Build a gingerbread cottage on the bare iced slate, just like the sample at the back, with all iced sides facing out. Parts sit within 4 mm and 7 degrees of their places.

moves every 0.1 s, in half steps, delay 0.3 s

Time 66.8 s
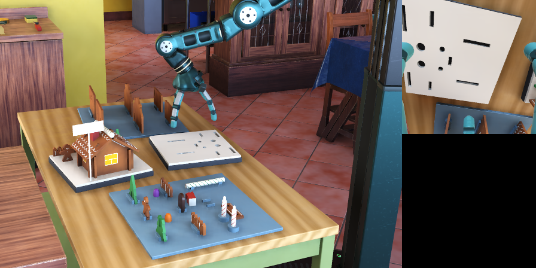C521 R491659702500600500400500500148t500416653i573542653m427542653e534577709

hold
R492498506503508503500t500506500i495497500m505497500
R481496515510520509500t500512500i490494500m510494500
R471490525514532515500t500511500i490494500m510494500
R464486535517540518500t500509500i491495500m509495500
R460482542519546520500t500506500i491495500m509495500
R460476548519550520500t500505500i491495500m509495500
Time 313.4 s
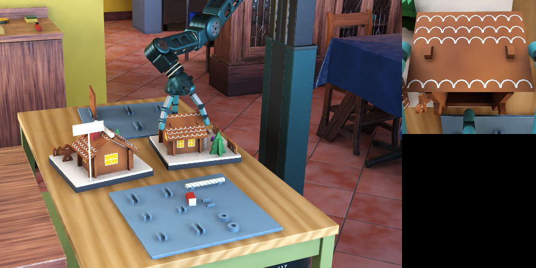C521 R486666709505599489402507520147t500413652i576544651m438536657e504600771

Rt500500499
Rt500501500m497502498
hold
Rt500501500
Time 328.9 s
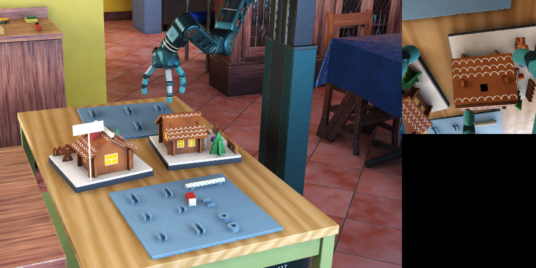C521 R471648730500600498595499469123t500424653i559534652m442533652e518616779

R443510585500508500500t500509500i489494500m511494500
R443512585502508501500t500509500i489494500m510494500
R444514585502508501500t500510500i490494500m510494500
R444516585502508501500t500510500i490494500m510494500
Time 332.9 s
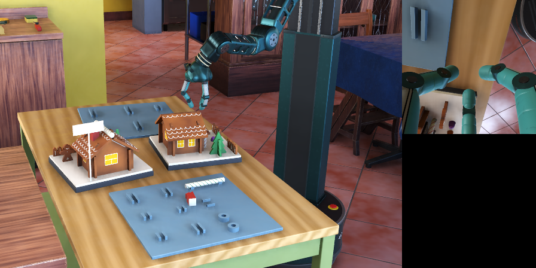C521 R504671769500600500600500504032t500476653i521512652m479512652e565619819

R496500501 B463497557
B467498549
B472498540
B478499533
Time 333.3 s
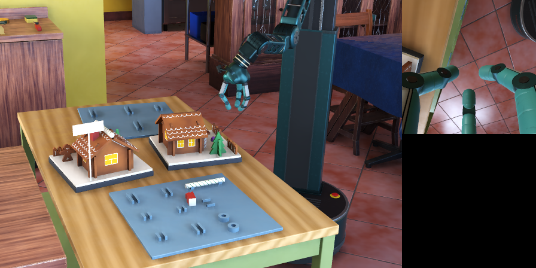C521 R537671767500600500597500525032t500476653i521512652m479512652e586619830

B484499525
R497502497 B490499517
R496502499 B495499509
B502499504
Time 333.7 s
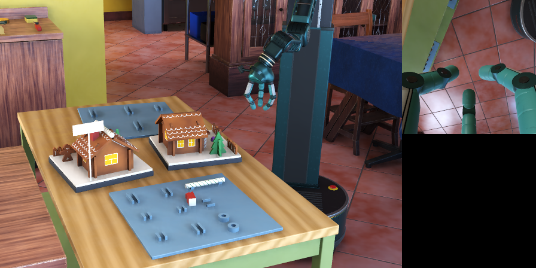C521 R558671771500600500592500538032t500476653i521512652m479512652e597619838

B508499505
B515499509
B521499514
B527500518
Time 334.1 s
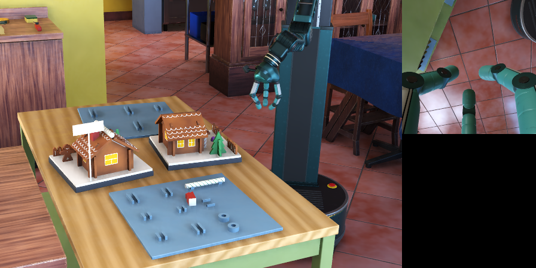C521 R561671772500600500591500540032t500476653i521512652m479512652e599619841

B533500522
R501502496 B538501523
B544501525
B549501526
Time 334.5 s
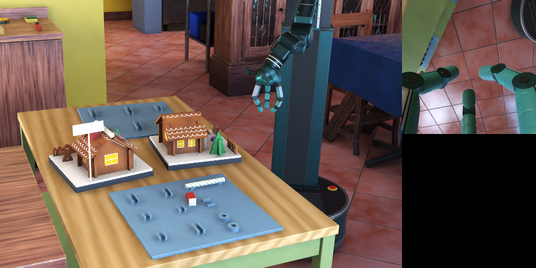C521 R563671762500600500591500542032t500476653i521512652m479512652e600619832

B554502527
B558502530
B561502530
B564503530
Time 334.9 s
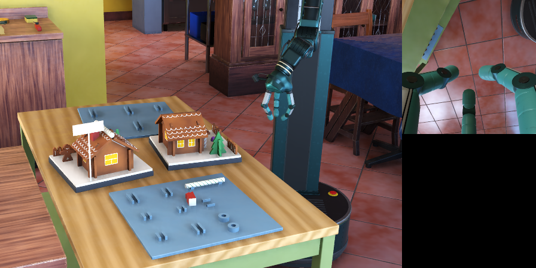C521 R570671740500600500588500547032t500476653i521512652m479512652e603619812

R502500501 B567503532
B570503530
B571503530
B572503530
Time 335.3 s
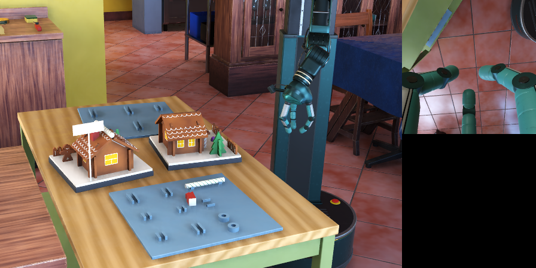C521 R583671709500600500584500555032t500476653i521512652m479512652e609619784

B572503530
B573503529
B572503529
B570503528
